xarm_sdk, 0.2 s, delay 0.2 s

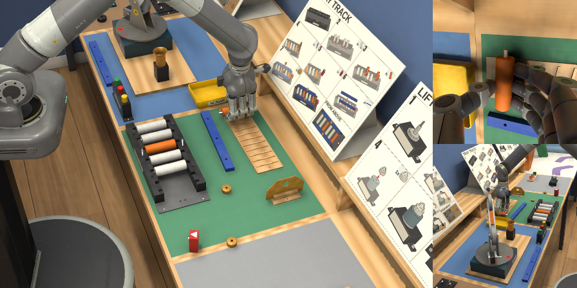R 647 209 33, -2 18 -98, 30 -94 -17, 21, tips 0 -24 175, 30 20 178, 0 20 178, -30 20 177. Base. Camera 489 -1245 1238, 5 73 -68, 100 -6 1
arm.set_servo_cartesian([647.4, 208.8, 33.1, -170.0, -2.1, 17.4])
arm.set_gripper_position(116)
arm.move_thumb(0.0, -24.2, 175.1)
arm.move_index(30.3, 19.8, 177.8)
arm.move_middle(0.0, 19.8, 177.8)
arm.move_ring(-30.3, 20.0, 177.5)
base.move(0.0, 0.0, 0.0)

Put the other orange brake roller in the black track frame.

arm.set_servo_cartesian([638.0, 195.2, 62.6, -171.0, -3.9, 17.4])
arm.set_gripper_position(34)
arm.move_thumb(0.0, -4.1, 167.3)
arm.move_index(30.3, 9.0, 174.0)
arm.move_middle(0.0, 7.8, 173.7)
arm.move_ring(-30.3, 9.5, 173.6)
